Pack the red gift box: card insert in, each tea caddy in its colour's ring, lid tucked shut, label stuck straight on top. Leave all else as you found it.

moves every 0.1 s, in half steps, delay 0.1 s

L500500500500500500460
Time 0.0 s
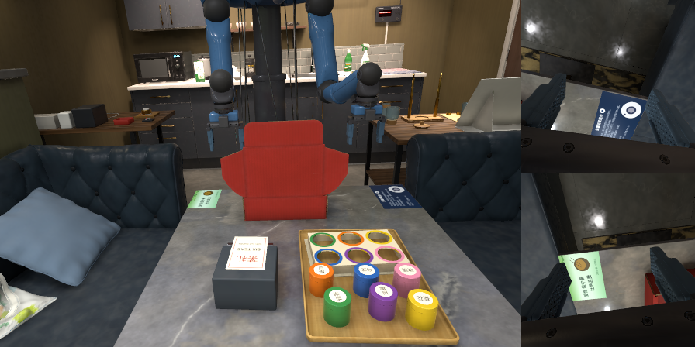C522 R464585521500600500600500503094e455551597 L585586526500600500600500503094e567551600

R496504505500494500500 L501506498500506500460
R491510512500486500500 L503516497500514500460
R487518521497476501500 L501518496497524501500
R483520526497468501500 L497518497497532501463
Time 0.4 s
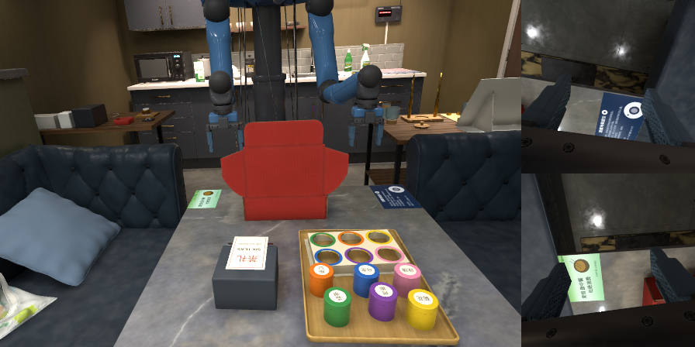C522 R462587523500600500599500511094e455551598 L585589526500600500600500496076e567551600

R480520529497466501500 L494518498500534500500
R481518527500466500500 L494516498500534500500
R482514525500464500500 L499514497500530500500
R482510523500464500500 L501516496500522500500
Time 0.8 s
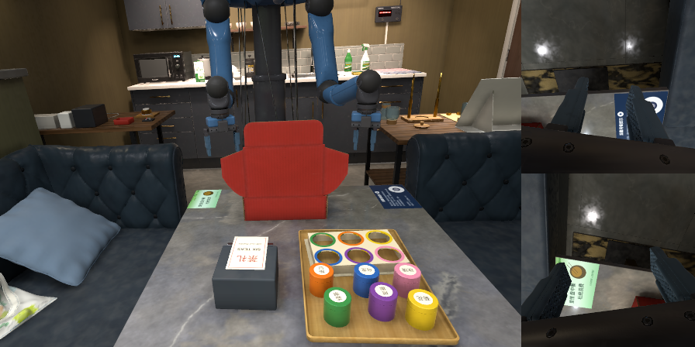C522 R458591529500600498593501537094e453554606 L584592525499600499595501470046e566551601

R483506521499464502500 L501510496500512500500
R484504518499464502500
R483502515502466501500
R483502515502466501500
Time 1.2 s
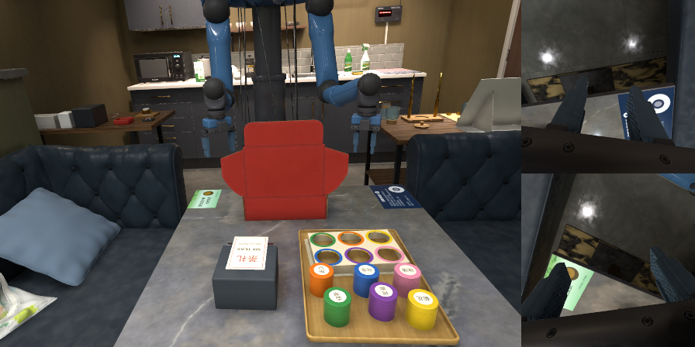C522 R454593533500600498579501561094e452555611 L585594524499600500593501463046e566551601

R482502512502464501500
R481504510502464501500
R480504512500464500500
R478506513500464500500
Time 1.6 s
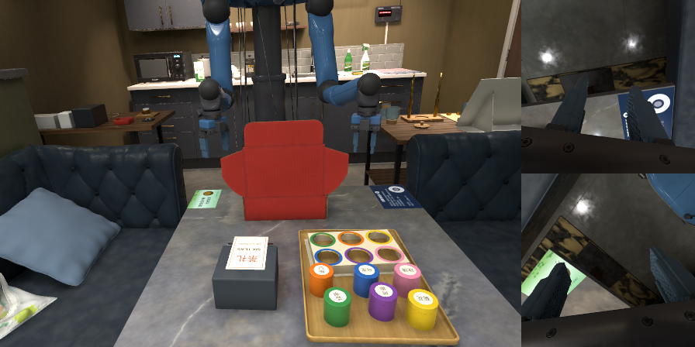C522 R450593536500600499559501581094e451555613 L585594524499600500593501463046e566551601

R476508512500464500500
R477510510500464500500
R475510509500466500500
R475510509500466500500
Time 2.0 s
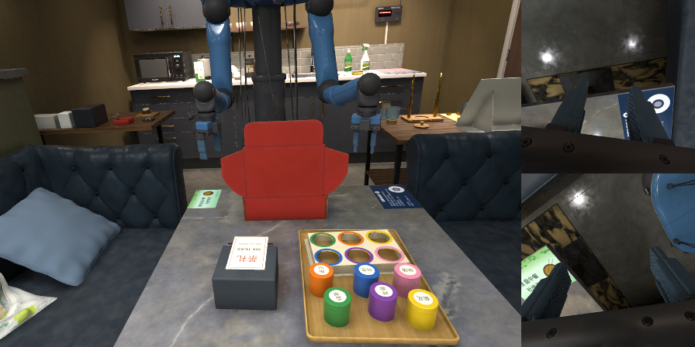C522 R445595538500600499534501594094e451555616 L585594524499600500593501463046e566551601

R479508509502472501500
R486506508502478501500
R490502503500486500500
hold
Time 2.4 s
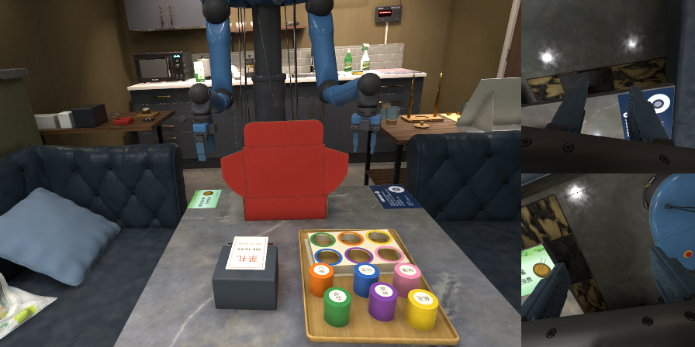C522 R441597540501600500515500599094e451555618 L585594524499600500593501463046e566551601

R500500500
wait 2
B501501499
B504504496
B508508492
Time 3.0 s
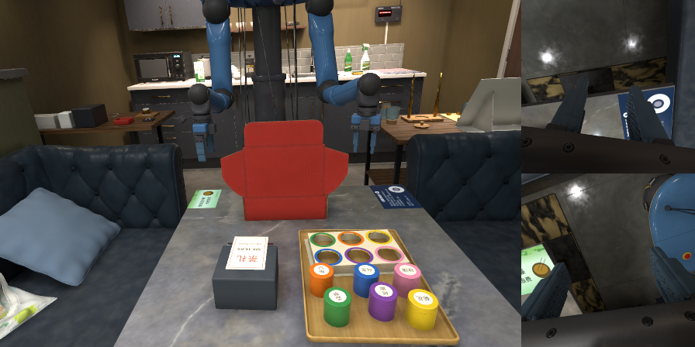C522 R441597540501600500514500599094e451555618 L585594524499600500593501463046e566551600

L503502499499502502500 B513512487
B517516483
B521520480
B524523477
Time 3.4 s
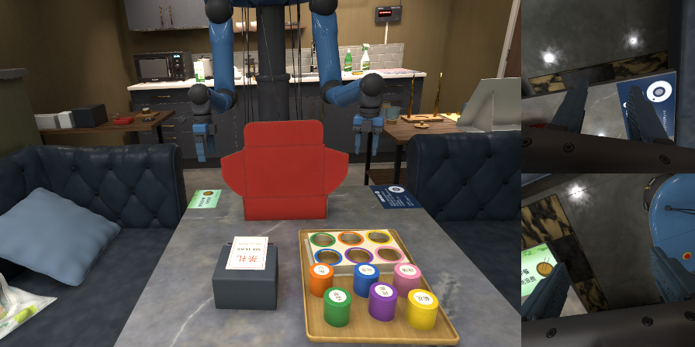C522 R441597538501600500517500599094e455555615 L585594518499600499591501459046e570551593

B527525473
B529527470
B532530467
B535532465
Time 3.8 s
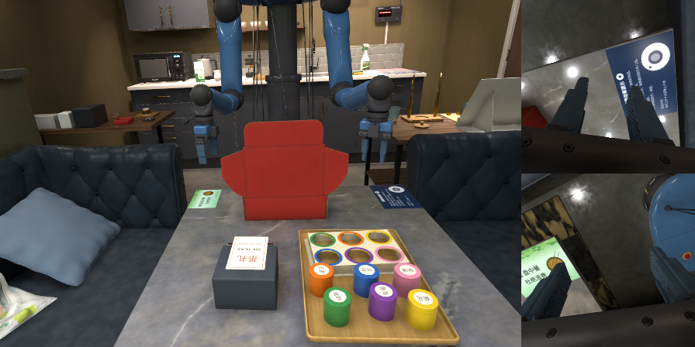C522 R444597532500600500525500597094e464555607 L586594501498600499588501452046e577551576

B537534464
B538535463
B539536461
B540536460
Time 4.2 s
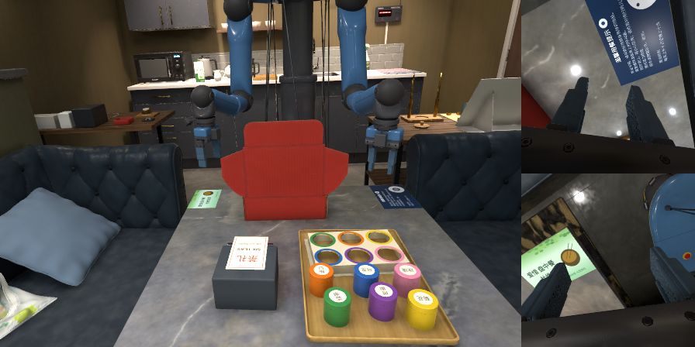C522 R447597523500600500537500593094e475555596 L584594474498600500581501442046e583551553

B539536461
B539536461
B538535462
B537534463
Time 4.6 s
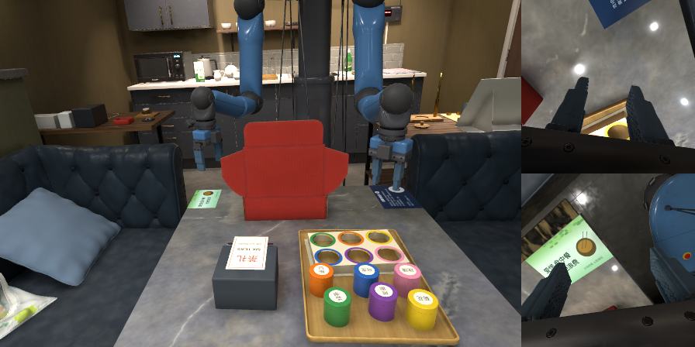C522 R449597513500600500548500588094e485555582 L578594448498600500573501432046e588551526

B535532465
B533530467
B530528470
B527526472
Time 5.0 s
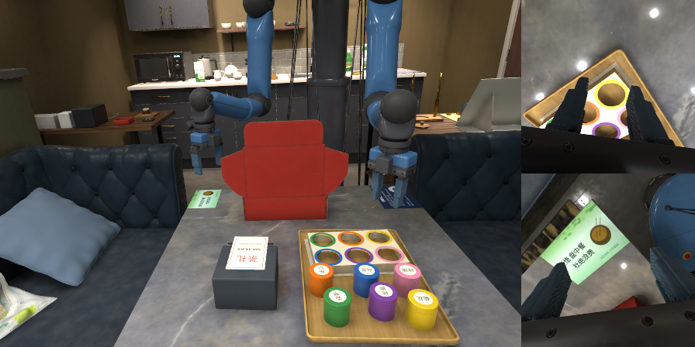C522 R449597505500600500556500583094e493555569 L571594428498600500566501425046e588551502

B524523475
B521520479
B517516483
B513513487
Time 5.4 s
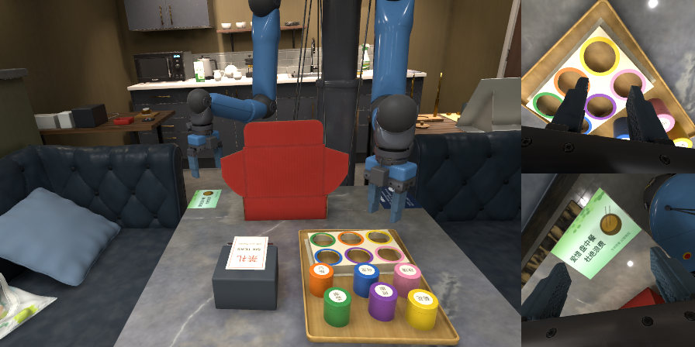C522 R449597498500600500563500577094e497555560 L563594410498600500559501419046e587551485

B509509491
B505505495
hold
hold
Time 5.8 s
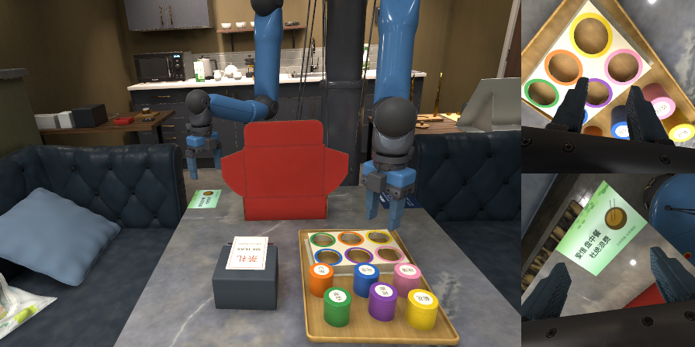C522 R448597495500600500566500575094e499555555 L560595404498600500557501418046e587551478

hold
hold
hold
hold
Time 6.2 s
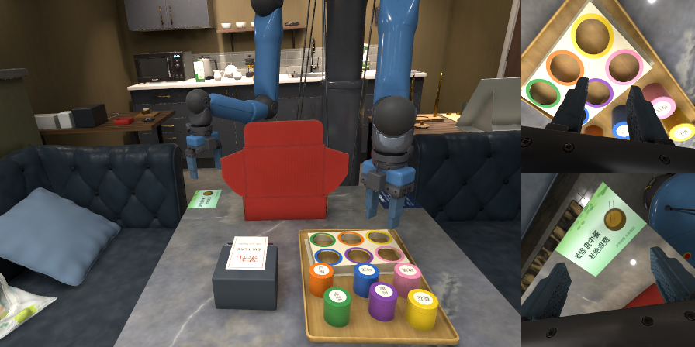C522 R448597496500600500566500575094e499555556 L560594404498600500557501418046e587551478

R500492500e500492500 L500492500e500492500
R500480500e500480500 L500478500e500480500
R499472502e500472500 L500472500e500472500
R501476503e500476500 L501478503e500476500
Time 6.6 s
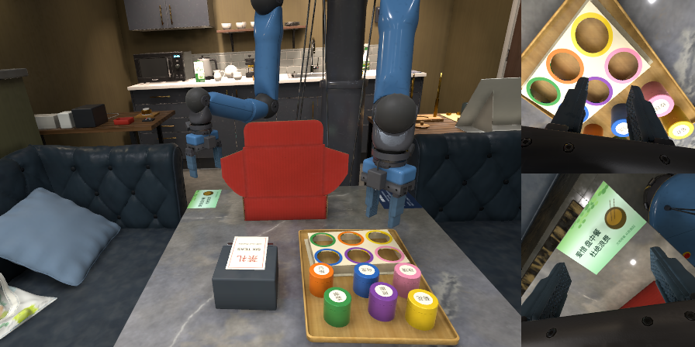C522 R448595496500600500566500575094e499553555 L560592404498600500557501418046e587549478

L501490503
L500498500
hold
hold
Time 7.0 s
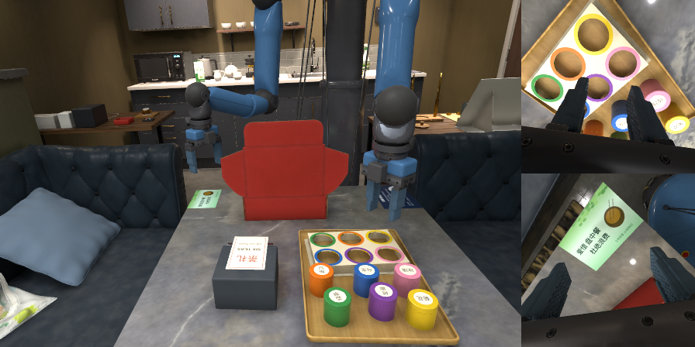C522 R449592496500600500566500575094e499550556 L561589404498600500557501418046e587546478

hold
R500498500 L490504505500510500500
L479510509500520500500
L471516512500528500500
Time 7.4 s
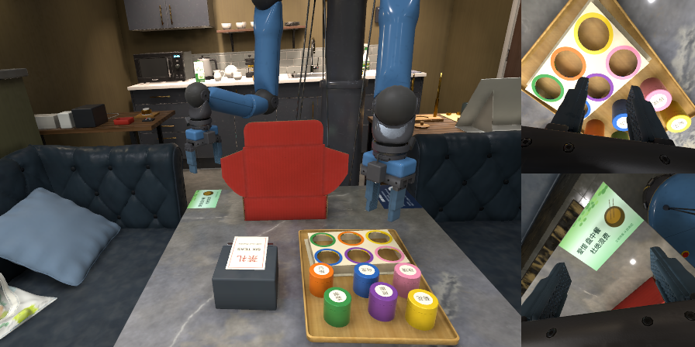C522 R448592496500600500566500575094e499550556 L560589404498600500556501417046e587546478

L464520514498534499500
L464524514498536499500
L469528514501538498500
L477530510500536500500
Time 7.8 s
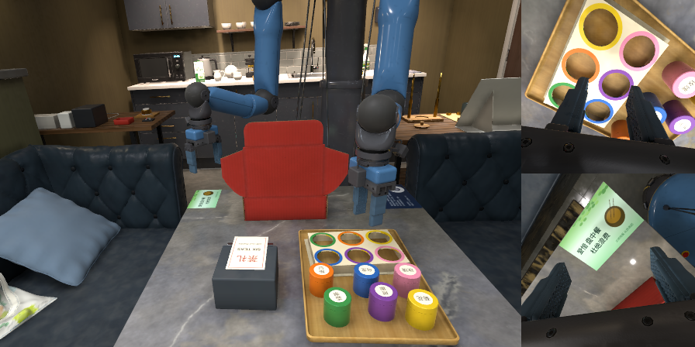C522 R448592496500600500566500575094e499550556 L553593407499600500535500406046e585546480

L484530507500534500500
L491528505500528500500
L496520500498520499500
L499512502
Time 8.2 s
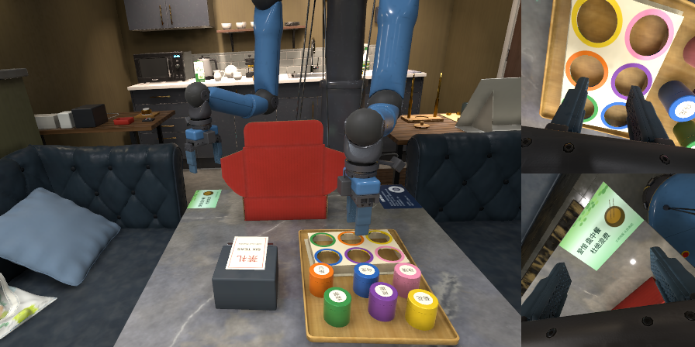C522 R448592496500600500566500575094e499550556 L549600409500600500509500400046e584546480

L500502500500502500500
hold
hold
L499520497
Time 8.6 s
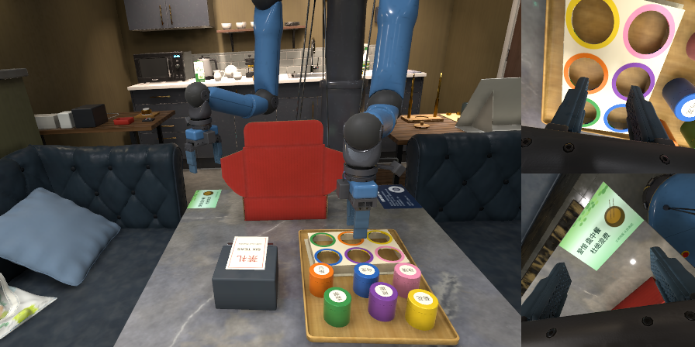C522 R448592496500600500566500575094e499550556 L548602409500600500502500400046e584546481

L498540495499500502500
L499546497
L499544497
L498540499
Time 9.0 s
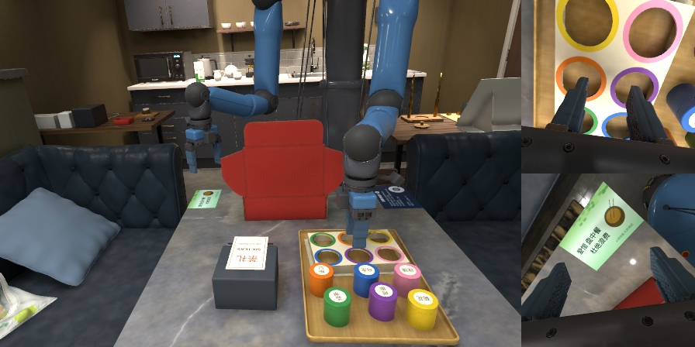C522 R448592496500600500566500575094e499550556 L548608408500600500502500400046e584546480

L500532500
L502516501
L500504500
hold
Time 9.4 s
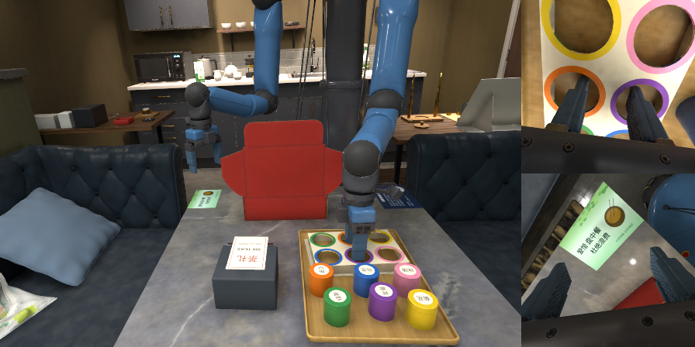C522 R448592496500600500566500575094e499550556 L548616408500600500502500400046e583546479

hold
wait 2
L502498501500500500476
hold
L500500500
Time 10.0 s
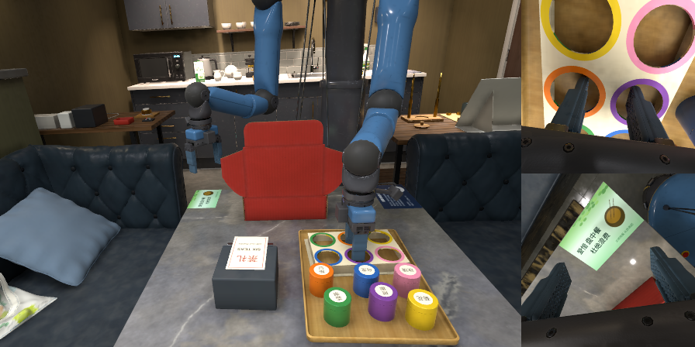C522 R448592496500600500566500575094e499550556 L548616408499600500502500400046e583546479

hold
hold
hold
hold
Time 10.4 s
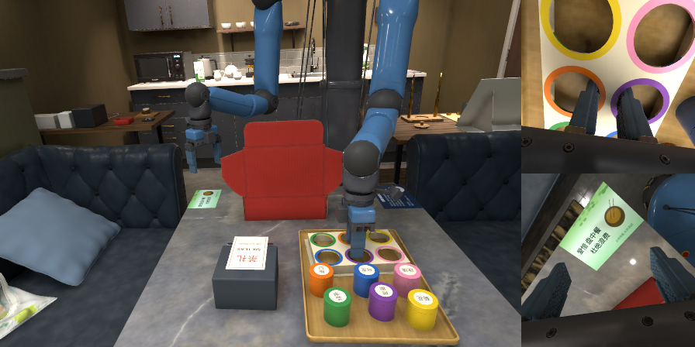C522 R448592496500600500566500575094e499550556 L548617408499600500502500400025e583546479

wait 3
L500470500
L506442502
L530434516499496497500
L557438531500492494500
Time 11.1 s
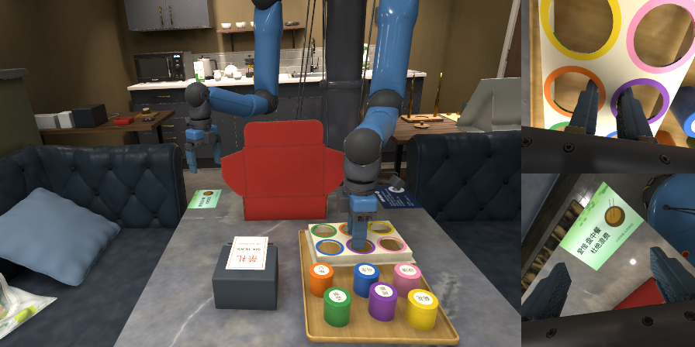C522 R448592496500600500566500575094e499550556 L549608409500600499503499400025e584546480

L578452542500494489500
L592470551499498487500
L594480561501502487500
L590484566501502487500
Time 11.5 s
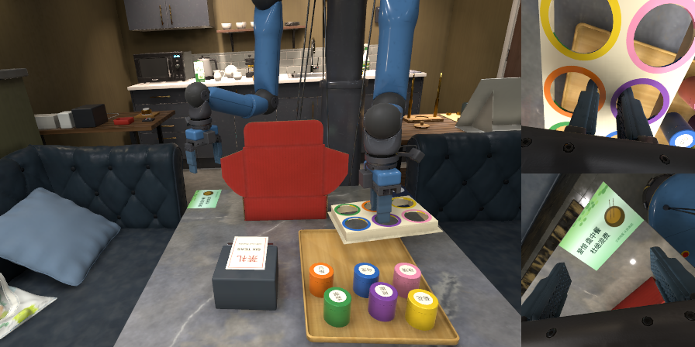C522 R448592496500600500566500575094e499550556 L564600417506600499506498400025e590549491

L585488572501502486500
L578490580501504486500
L564488590502506490500
L545488597503506493500
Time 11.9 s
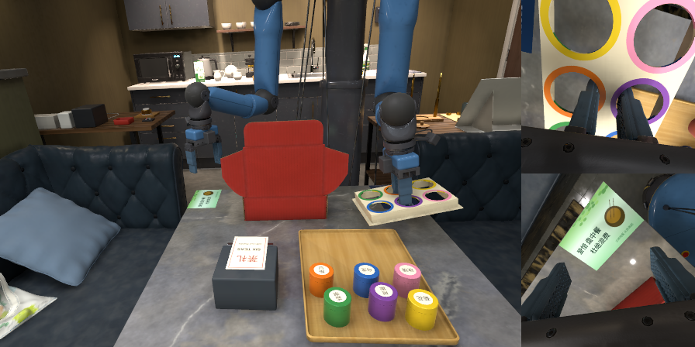C522 R448592496500600500566500575094e499550556 L585596435516599499503498400025e597551509

L524488604503506497500
L503488607504504500500
L484488606505504504500
L467488601505504509500
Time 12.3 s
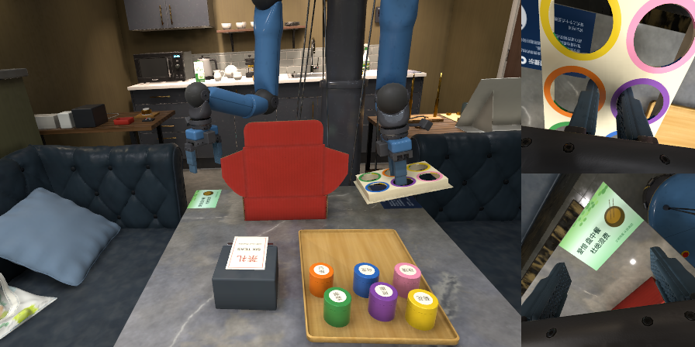C522 R448592496500600500566500575094e499550556 L589593458517598500499500400025e605547530

L445486590506502513500
L426486572503500519500
L407488541501498520500
R498500499 L392492511500496517500
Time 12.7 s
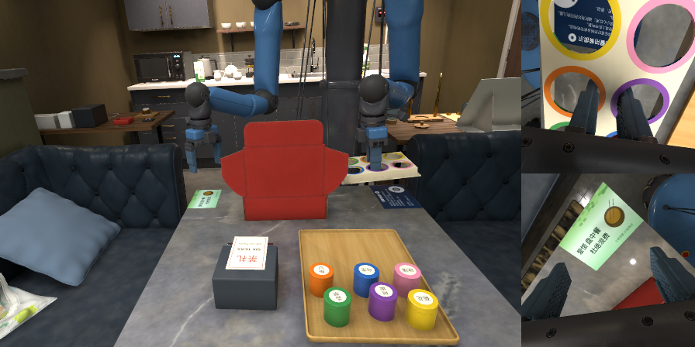C522 R449592496500600500566500575094e499550556 L576590476507600502497502400025e620542538

L386498500
L384502500500498504500
L386506500499500502500
L389508499
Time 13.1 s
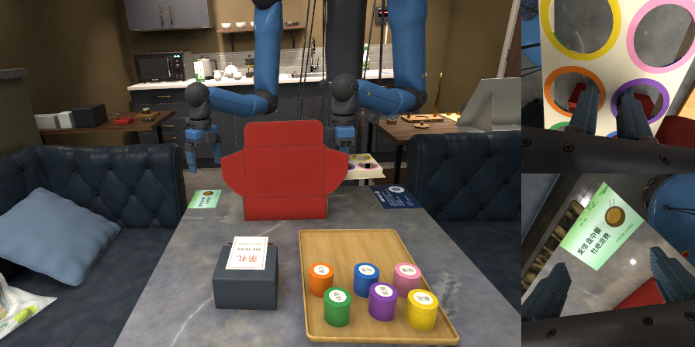C522 R448592496500600500566500575094e499550555 L554590477501600501499501400025e618547521

L387510497
L387512492500500500500
L390512489
L397512489499502502500
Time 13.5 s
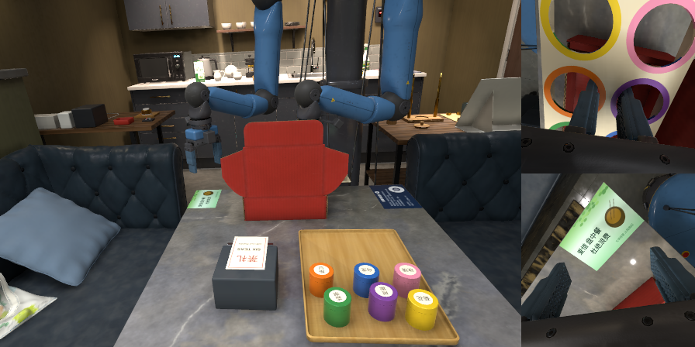C522 R448592496500600500566500575094e499550555 L527593477502600501498501400025e600551508

L416510490499502504500
L441506492
L469502496
hold
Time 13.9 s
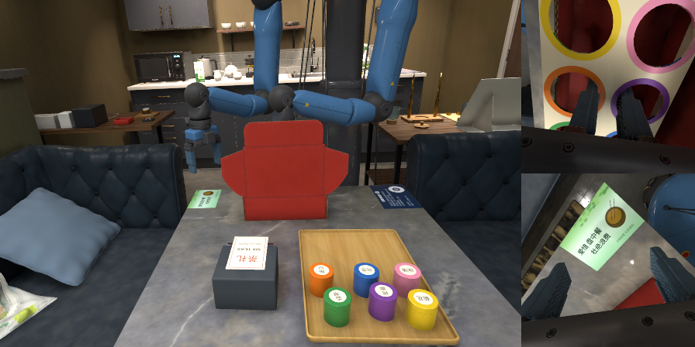C522 R448592496500600500566500575094e499550555 L511595475501600500497500400025e585550502

L500500500499500502500
hold
L501500498
L502510490501500503500
